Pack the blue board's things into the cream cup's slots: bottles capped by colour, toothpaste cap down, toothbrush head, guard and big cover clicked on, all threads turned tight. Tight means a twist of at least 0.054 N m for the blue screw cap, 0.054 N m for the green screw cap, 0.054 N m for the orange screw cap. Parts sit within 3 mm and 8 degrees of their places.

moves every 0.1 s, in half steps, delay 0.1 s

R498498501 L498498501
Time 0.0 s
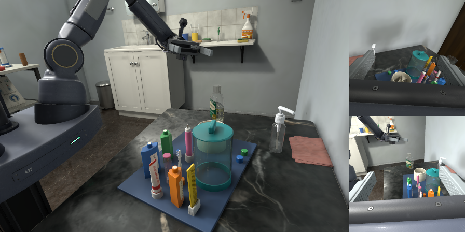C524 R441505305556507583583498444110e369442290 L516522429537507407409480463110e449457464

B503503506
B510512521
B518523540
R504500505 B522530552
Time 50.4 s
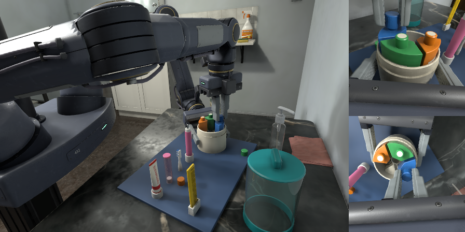C524 R528566389500600500595500532017e480504327 L523581386526526407404500473089e490496471

R497502497501618502500
R497502497501622502500
R497502497500620500500
R496502500498618501500
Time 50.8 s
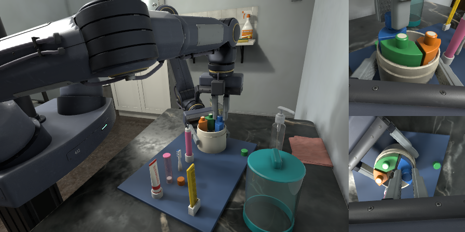C524 R528566389500600501587500451017e480503327 L523581386526526407404500473089e490496471

R496502500501620502500e502500504
R496502500501620502500
R496502500500622500500
R496502500500622500500
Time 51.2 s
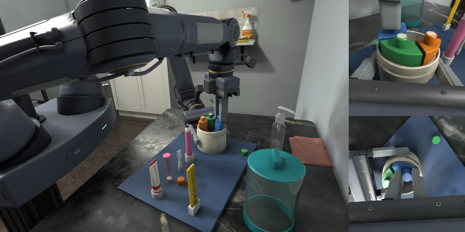C524 R529566389500600501521501402017e480502327 L523581386526526407404500473089e490496471

R496502500501622502500
R496502500501620502500
R496502500501620502500
R496502500500620500500
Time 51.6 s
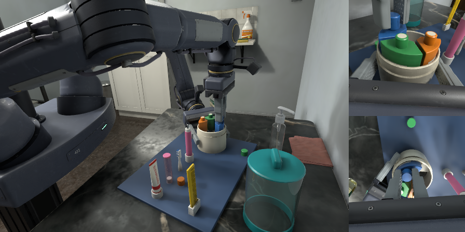C524 R528566389500600500440501420017e479499328 L523581386526526407404500473089e490496471

R496502500501620502500e501496506
R496502500501622502500
R496502502501620502500
R496502502500612500500
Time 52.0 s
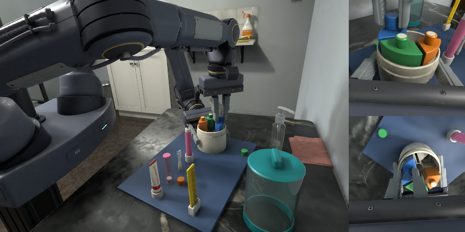C524 R528566389500600500400500493017e479496329 L523581386526526407404500473089e490496471

R498502501500570500500
R497502499501530502500
hold
hold
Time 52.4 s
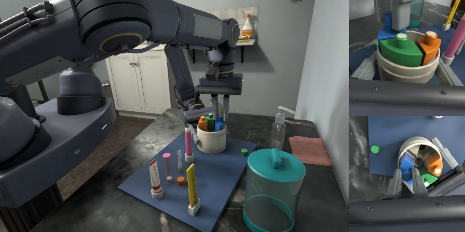C524 R528566389500600500406500535017e478494330 L523581386526526407404500473089e490496471

R496502500500500500510
R496502500500500500504
hold
hold
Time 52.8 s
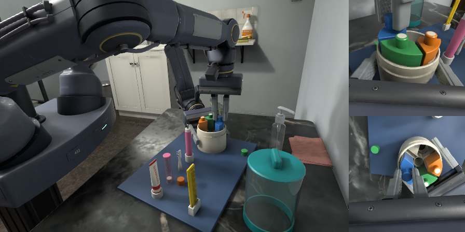C524 R528566389500600500406500535019e478494330 L523581386526526407404500473089e490496471

R498500501500492500500
R498498501500452500500
R497496499500410500500
R498498496500388500500
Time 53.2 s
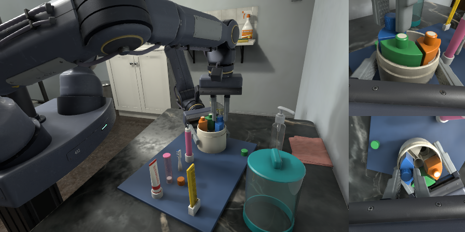C524 R528567389500600500401500513021e478495330 L523581386526526407404500473089e490496471

R499498498500380500500
R499498498502382499500
R497498499502382499500e502518490
R497500499499382498500
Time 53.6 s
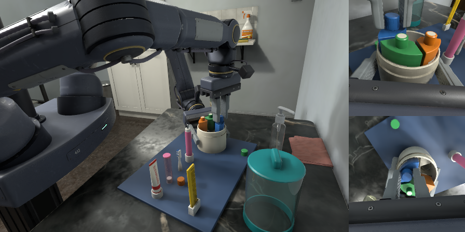C524 R528567389500600501424500435021e479497329 L523581386526526407404500473089e490496471

R498500501499380498500
R497498499500382500500
R497498499500382500500
R499498498502380499500
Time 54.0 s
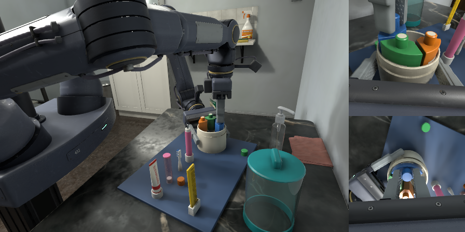C524 R528567389500600500499500400021e480500328 L523581386526526407404500473089e490496471

R499498498502382499500
R497498499500382500500e504520498
R497498499500382500500
R497498499500382500500
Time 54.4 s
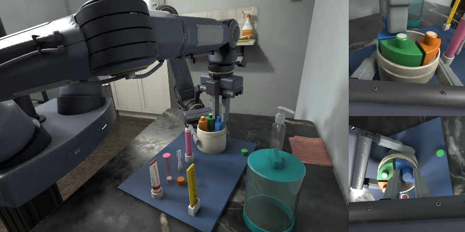C524 R528567389499600500575501433021e480503327 L523581386526526407404500473089e490496471

R497500499502384499500
R497500499502382499500
R499498498500382500500
R499498498499380498500
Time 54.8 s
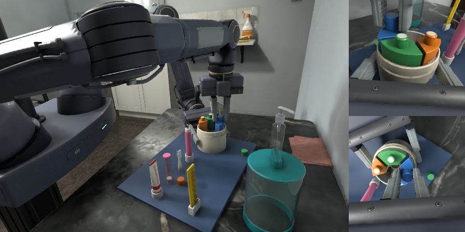C524 R528567389499600501599501511021e480505327 L523581386526526407404500473089e490496471

R497498499499380498500
R497498499500382500500
R497498499500382500500
R499498498500382500500e503518501
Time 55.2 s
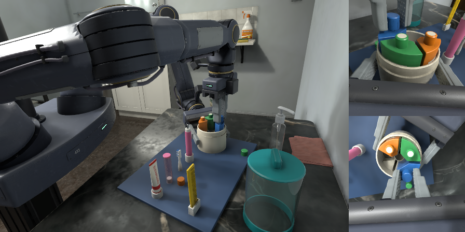C524 R528567389500600500557500582021e480505327 L523581386526526407404500473089e490496471

R499498498500390500500
R497500499500428500500
hold
R497498499500496500500
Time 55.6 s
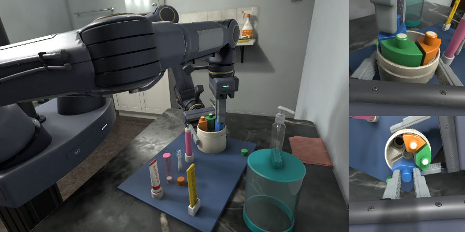C524 R528567389500600500497500600021e481508327 L523581386526526407404500473089e490496471

hold
hold
R497498499500500500488
hold
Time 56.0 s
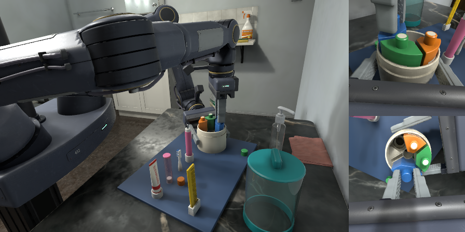C524 R528567389500600500497500600021e481508327 L523581386526526407404500473089e490496471

hold
hold
hold
hold
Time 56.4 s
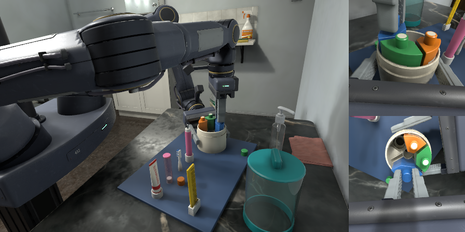C524 R528567389499600500497500600017e481508327 L523581386526526407404500473089e490496471

R499498498502508499500
R499500498502546499500
R499500498500590500500
R497500499500612500500
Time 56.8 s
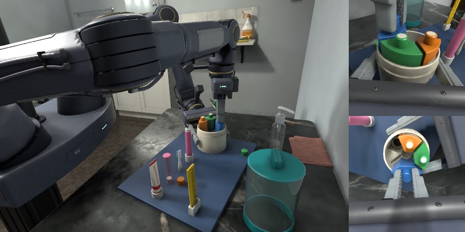C524 R528567389500600500518500598017e481508326 L523581386526526407404500473089e490496471

R497498499500620500500
R497498499500620500500
R497498499500620500500
R497498499500618500500
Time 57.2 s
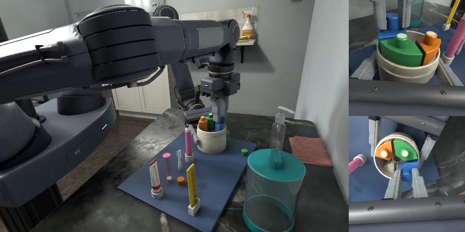C524 R528567389500600500586500551017e480506327 L523581386526526407404500473089e490496471

R497498499500616500500e502500504
R497498499500620500500
R497500499500620500500
R497498499501618502500
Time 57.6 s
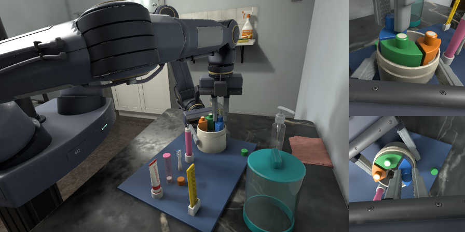C524 R528567389500600500595500469017e480504327 L523581386526526407404500473089e490496471

R497498499501620502500
R497498499501620502500
R497498499500616500500
R496498500500618500500
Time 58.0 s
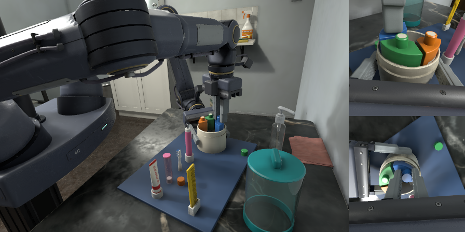C524 R529567389500600501540501408017e480502327 L523581386526526407404500473089e490496471

R496498500500618500500e499494503
R496498500501618502500
R497498499501620502500
R497498499501620502500
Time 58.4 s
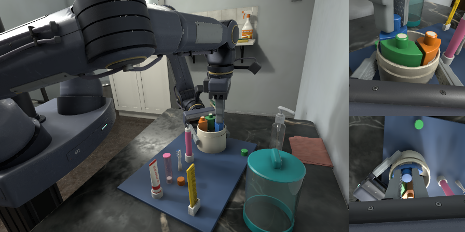C524 R528567389500600500458500409017e479500328 L523581386526526407404500473089e490496471

R497498499500618500500
R497498499500618500500
R497498499500618500500e501496506
R497498499501620502500 L499498498500500500500
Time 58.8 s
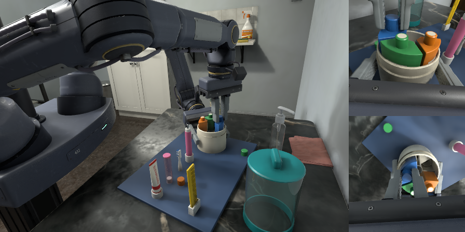C524 R528567389500600500404500472018e479497329 L523581386526526407404500473089e490496471

R499498498500612500500
R499498498500570500500
R497498497500530500500
hold
